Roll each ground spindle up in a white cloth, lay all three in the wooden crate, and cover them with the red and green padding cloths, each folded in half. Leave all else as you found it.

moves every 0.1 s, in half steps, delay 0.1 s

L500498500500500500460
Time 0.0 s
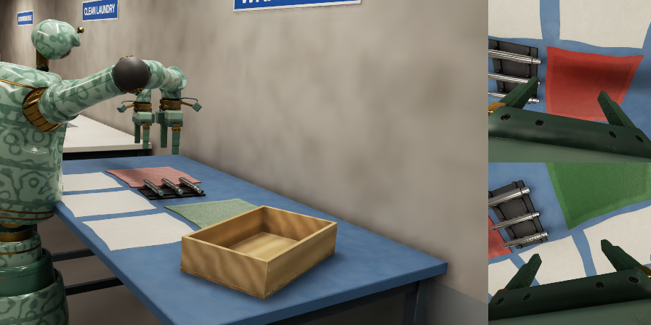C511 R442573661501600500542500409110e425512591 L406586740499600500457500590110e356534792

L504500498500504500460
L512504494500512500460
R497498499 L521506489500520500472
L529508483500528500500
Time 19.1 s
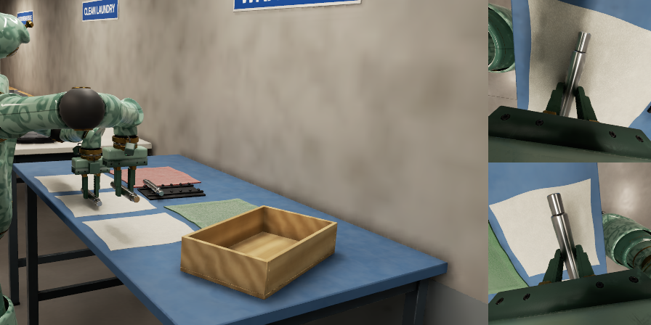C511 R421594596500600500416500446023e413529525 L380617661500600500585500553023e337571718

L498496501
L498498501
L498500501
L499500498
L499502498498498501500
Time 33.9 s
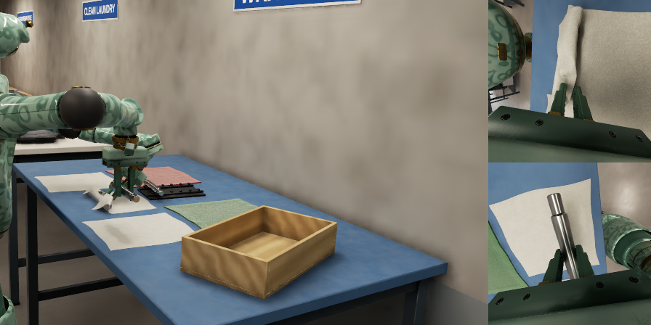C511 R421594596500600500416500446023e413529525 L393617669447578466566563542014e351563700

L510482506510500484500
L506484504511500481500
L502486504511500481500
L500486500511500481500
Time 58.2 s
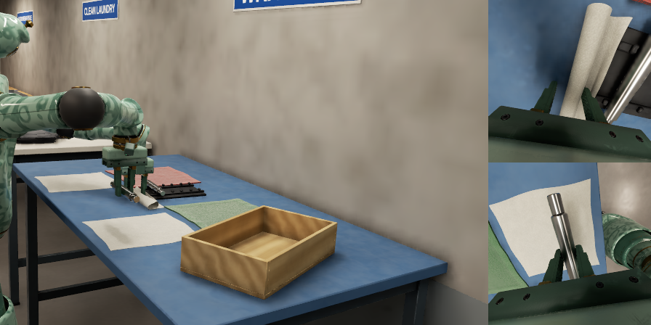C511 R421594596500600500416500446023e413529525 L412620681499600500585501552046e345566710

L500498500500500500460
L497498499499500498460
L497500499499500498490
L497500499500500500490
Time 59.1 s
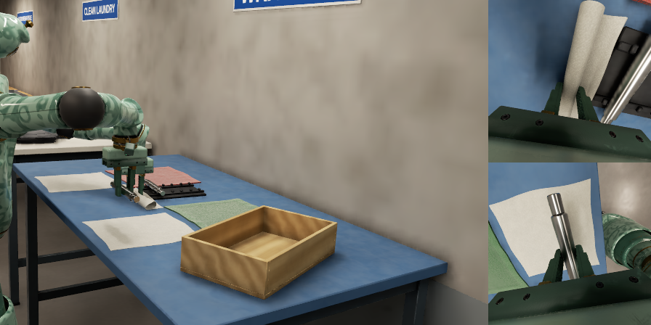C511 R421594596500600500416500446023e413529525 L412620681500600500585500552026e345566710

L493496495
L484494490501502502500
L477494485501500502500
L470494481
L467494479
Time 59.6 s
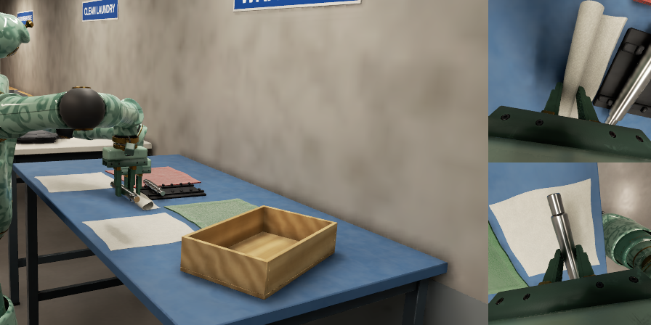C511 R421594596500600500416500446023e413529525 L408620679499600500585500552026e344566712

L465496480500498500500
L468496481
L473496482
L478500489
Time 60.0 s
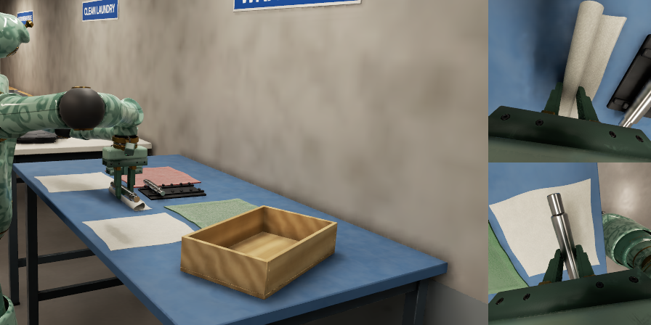C511 R421594596500600500416500446023e413529525 L402620674500600500585500553026e342566715

L485502492
L491502496
hold
hold
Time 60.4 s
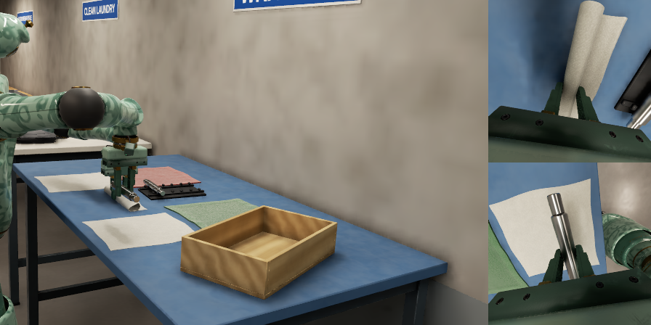C511 R421594596500600500416500446023e413529525 L400620673500600500585500553026e341566715

L497502499500500500512
hold
hold
hold
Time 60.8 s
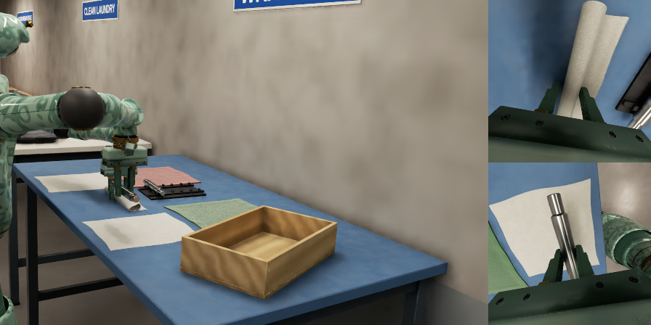C511 R421594596500600500416500446023e413529525 L400620673500600500585500553038e341567715

L498496501
L498484501
L497472499
L497466499
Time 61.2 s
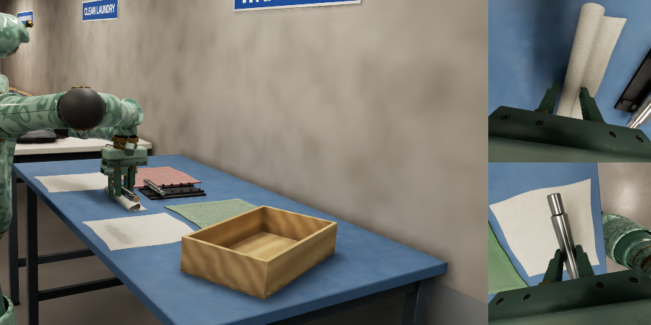C511 R421594596500600500416500446023e413529525 L400618673500600500585500553038e341565716

L497468499
L497478499
hold
hold
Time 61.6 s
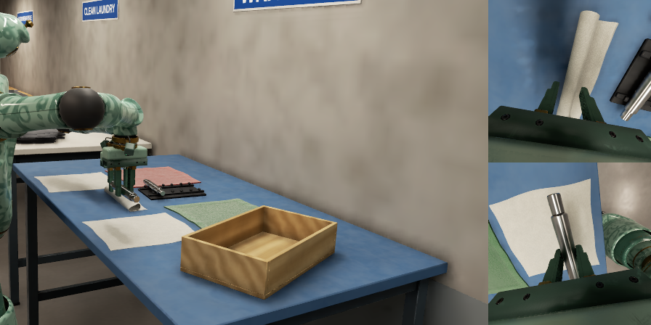C511 R421594596500600500416500446023e413529525 L399613673500600500585500553038e342562717

hold
L485498492499498498476
L475498486
L475508486
L484518490
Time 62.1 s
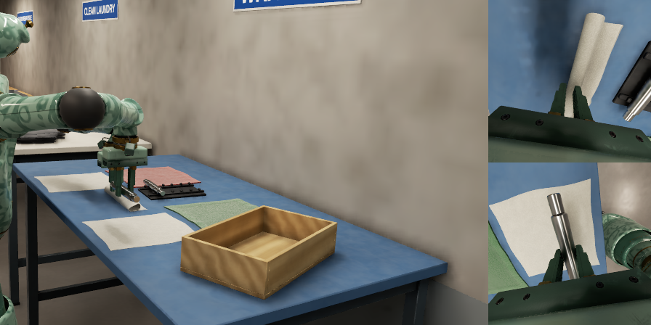C511 R421594596500600500416500446023e413529525 L396613671501600500584500554014e340562718

L493516495
L497506499
hold
hold
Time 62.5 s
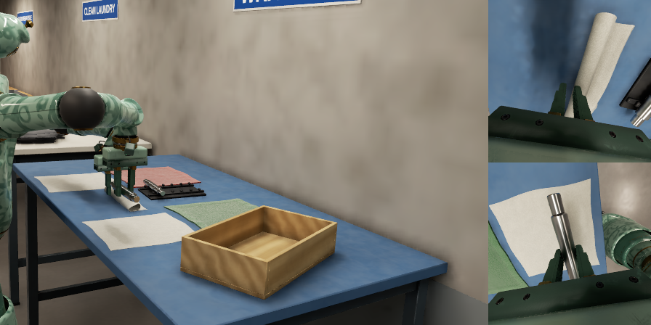C511 R421594596500600500416500446023e413529525 L395616670500600500584500554014e340563718

hold
L498502501
L501504502
L506502504
L511502508
L513504509
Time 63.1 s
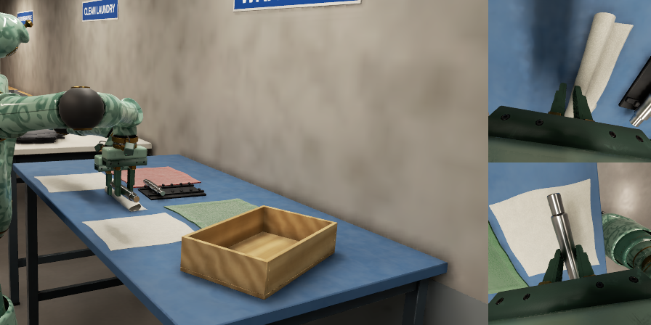C511 R421594596501600500416501446023e413529525 L396616671501600500584500554014e340563718

L513504509
L513504509
L513504509
L513504507
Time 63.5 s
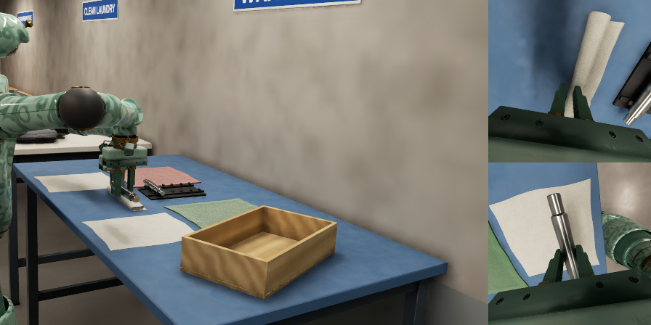C511 R421594596500600500416500446023e413529525 L399616673501600500584500554014e341563717

L511504508
L511504508
L513504509
L513504509
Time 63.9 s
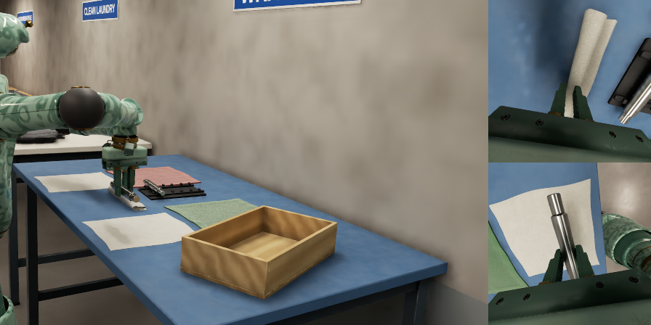C511 R421594596501600500416501446023e413529525 L402616674500600500584500554014e342563716

L513506509
L513506507
L511504508
L512502510
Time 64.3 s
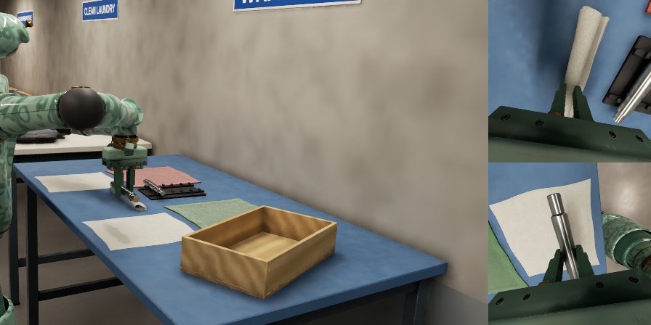C511 R421594596501600500416500446023e413529525 L405616676500600500584500554014e343563715

L513500509
L513502509500500500497
L513504509
L513504509
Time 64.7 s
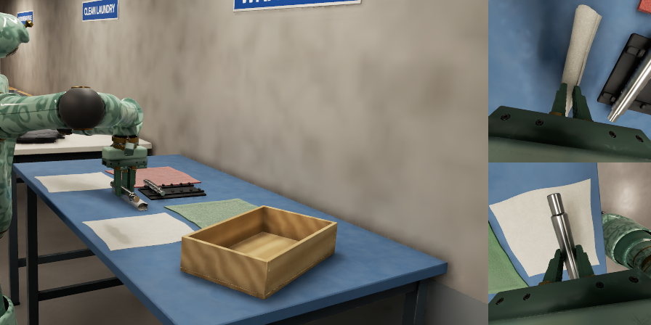C511 R421594596501600500416501446023e413529525 L407616678500600499584500554012e344563713

L513504509
L513504509
L512504510
L512504510500500500503
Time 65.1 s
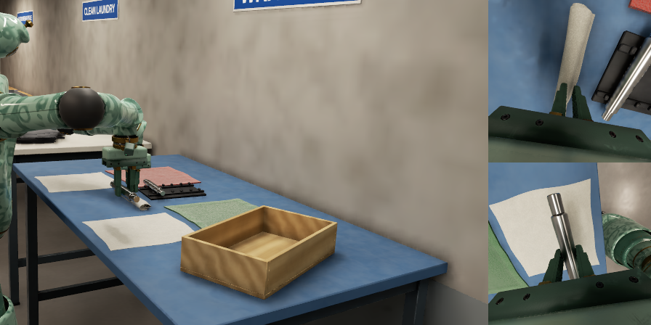C511 R421594596501600500416500446023e413529525 L410616680500600499584500554012e345562712

L513506509
L513506509
L510506506
L505506504
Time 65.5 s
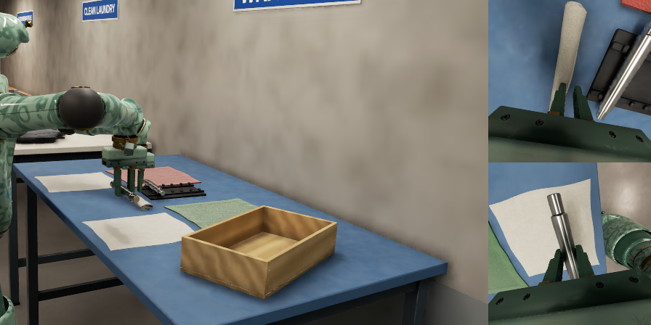C511 R421594596501600500416501446023e413529525 L413616681499600499584501554015e346562710

hold
hold
hold
R499504503 L497494499502500499531
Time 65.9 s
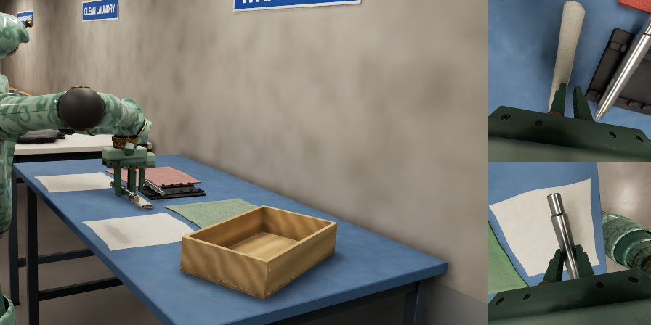C511 R421594596500600500416500446023e413529525 L413616681500600499584501554015e346562710

R500514504 L498484501
R502524504 L500472504
R502528504 L505464511501502497500
R500530504 L511470521
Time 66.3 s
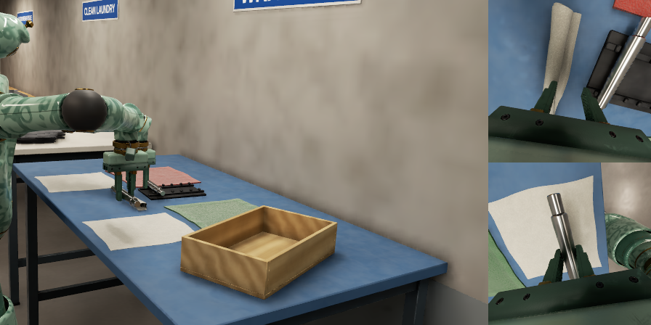C511 R422599597500600500416500446023e414530526 L414611682501600500585500553046e347559711

R499532507 L518480531502504499500
R501532506500502500500 L522486538500504500500
R502532504 L524488539500504500500
R499532503 L524490539500504500500
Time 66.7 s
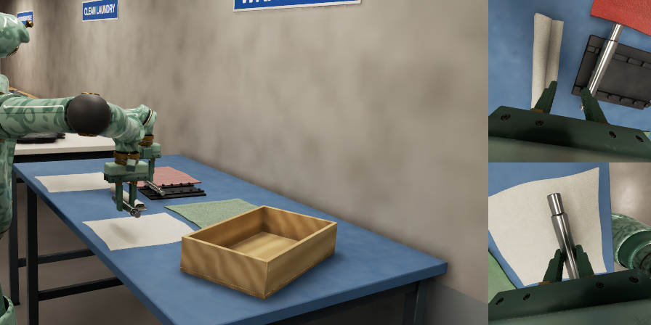C511 R422607598500600500415500447023e416533528 L418608690500600500586500551046e348557710

R499532503 L524490539502504499500
R498530501 L521490537502504499500
R498526501 L519490533502504499500
R497518499 L515492526
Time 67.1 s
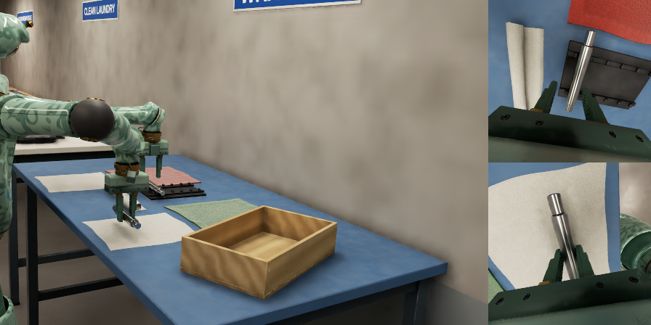C511 R422614599500600500415500447023e417536530 L423606698500600501587500548046e351554706

R499510498 L511494517499502498500
R499504498 L503496510
hold
R498496501 L498498501
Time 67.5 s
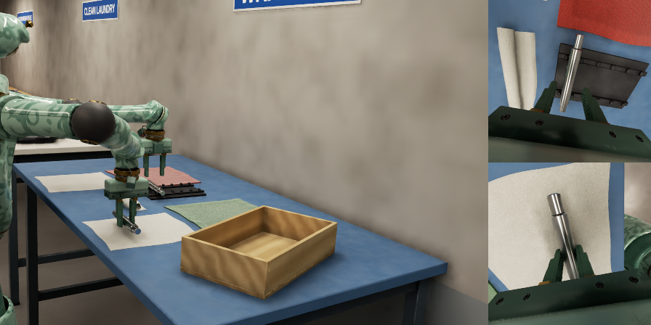C511 R422616599500600500415500447023e417537530 L424605700501600500588499548046e351553705

hold
hold
hold
hold
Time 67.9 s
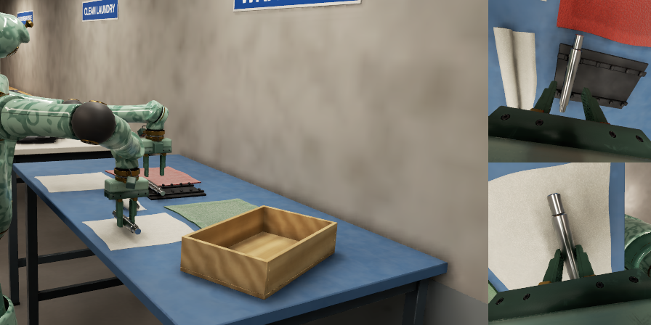C511 R422616599500600500415500447023e417537531 L424605700501600500588499548046e351553705

hold
hold
R497498499
R497502499
R497504499
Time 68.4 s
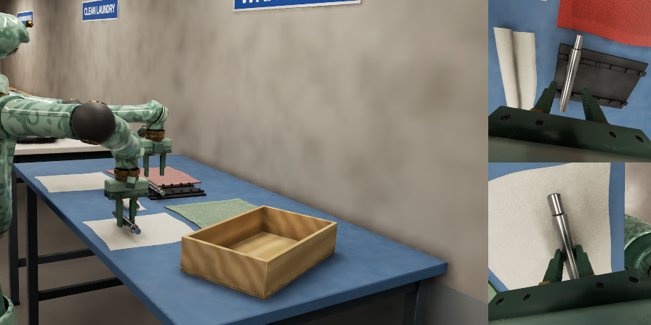C511 R422617599500600500415500447023e417537531 L424605700501600500588499548046e351553705

R499502498501498502500
R499502498
R497502499
R498502501
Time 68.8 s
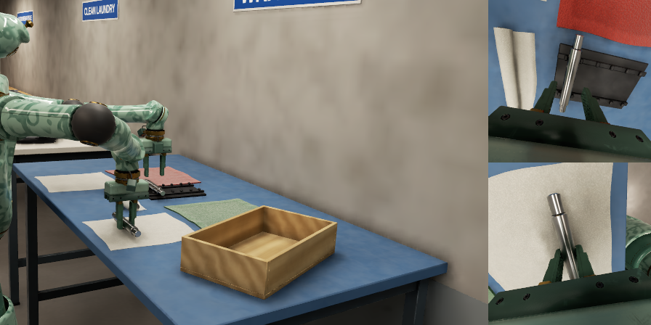C511 R422618598499600500416500446023e417538531 L424605700501600500588499548046e351553705

R498502501
R498502501
R497502499
R499502498
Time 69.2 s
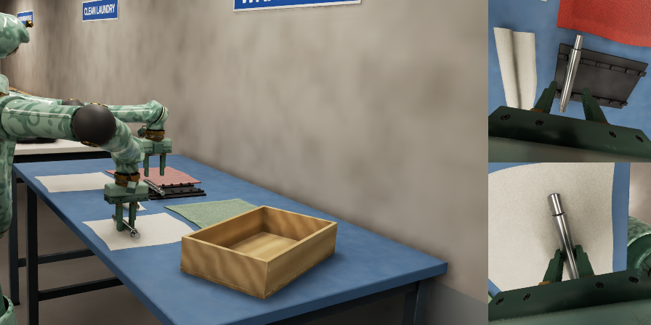C511 R422620599499600500416500446023e417538531 L424605700501600500588499548046e351553705

R499502498
R500502500
R498496501
hold
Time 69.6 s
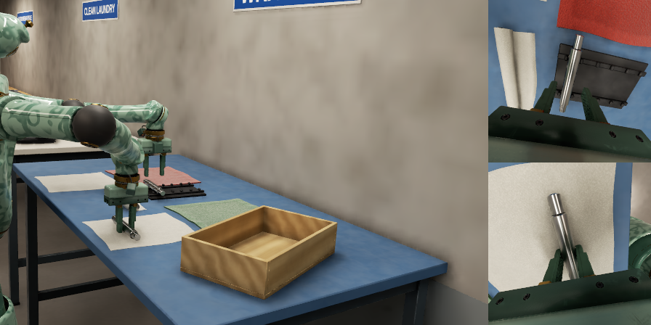C511 R422621599500600500416500446023e417538531 L424605700501600500588499548046e351553705

hold
R499496498
hold
hold
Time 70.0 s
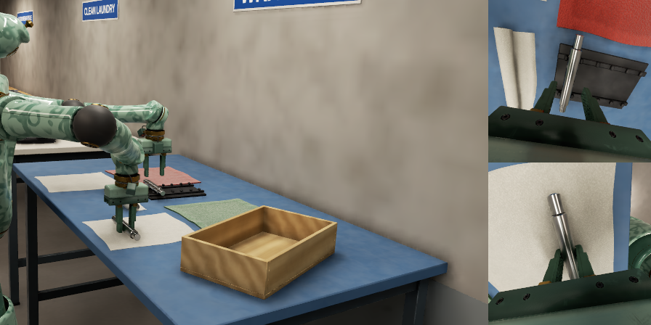C511 R422620598500600500416500446023e417538531 L424605700501600500588499548046e351553705

R498498501500500500515
hold
hold
R499500498
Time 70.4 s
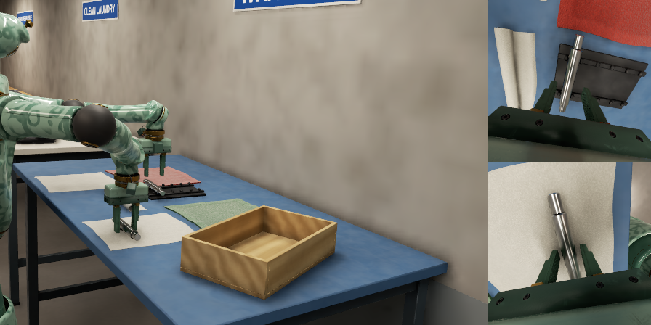C511 R422620599500600500416500446038e417538531 L424605700501600500588499548046e351553705

hold
hold
hold
R500488500 L500502500
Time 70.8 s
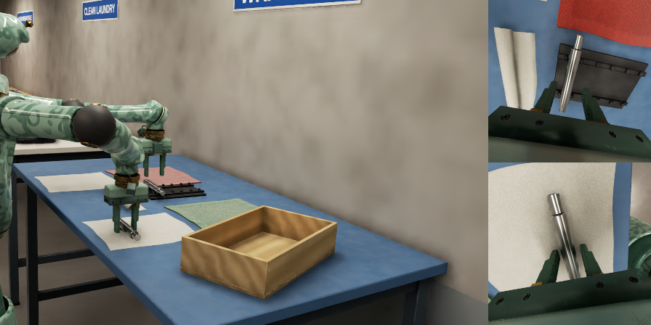C511 R422620598499600500416500446038e417538531 L424605700501600500588499548046e351553705

R500478500499502498500 L499508498
R497466499 L497512499
R494462496 L497516499
R484470490498500501500 L499518498
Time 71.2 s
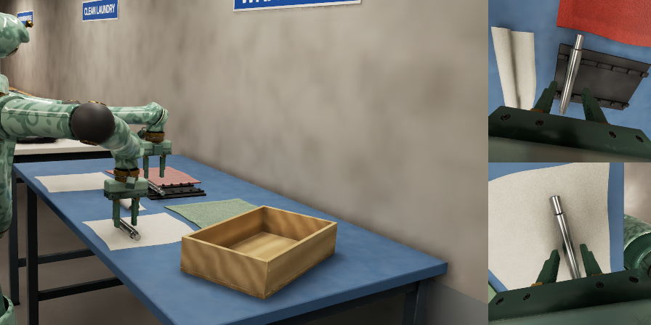C511 R422614598500600500415500447038e416536529 L424608700501600500588499548046e351555705

R472484485 L499518498
R465492480 L500516500500498500500
R461498477 L499516498
R467506479 L499516498
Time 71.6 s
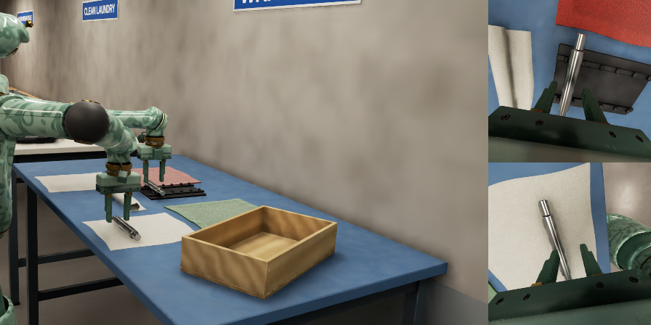C511 R415612594500600499415500447038e414537525 L424612700501600500587500549046e351557704

R471516483500500500500 L497518499
R484524490 L498516501
R493530495 L499514498
R497528499 L499510498
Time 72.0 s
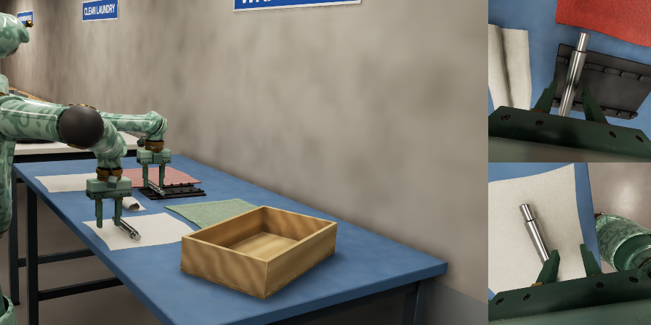C511 R412617592500600499415500447038e413539523 L424615700501600500588500548046e351558703

R500520500 L500508500
R500510500
hold
hold
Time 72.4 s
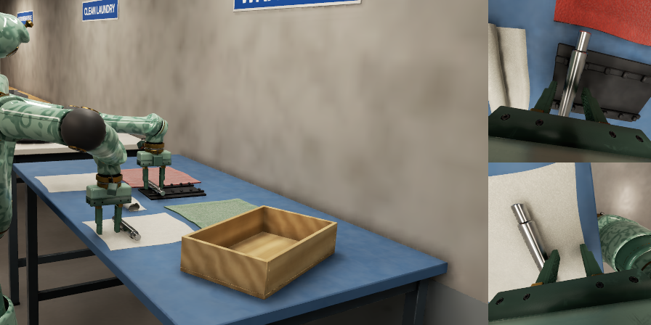C511 R412620592500600499415500447038e414540524 L424616700501600500588499548046e351559703

hold
L497500499500500500460
L497500499500500500460
L500498500500500500460
L500498500
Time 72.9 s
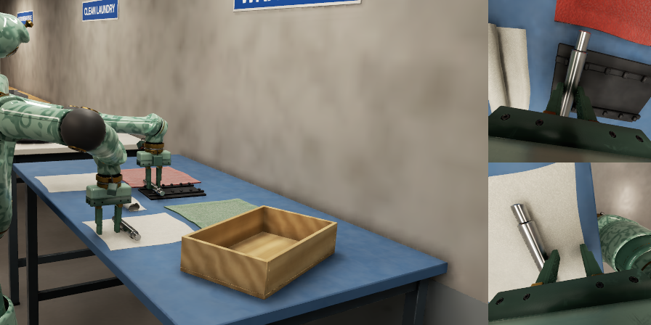C511 R412620592500600499415500447038e413540524 L424616700500600500588500548023e351559703

hold
hold
L499478498
L497458499
L492438502501498502500
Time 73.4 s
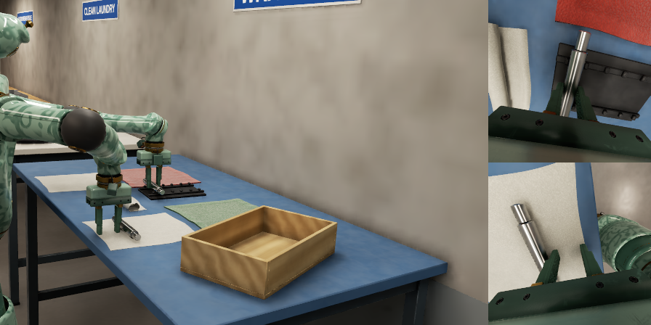C511 R412620592500600499415500447038e413540524 L424613700500600500587500548023e351558704

L481428503
L461442511
L439466517
L422488524498498501500
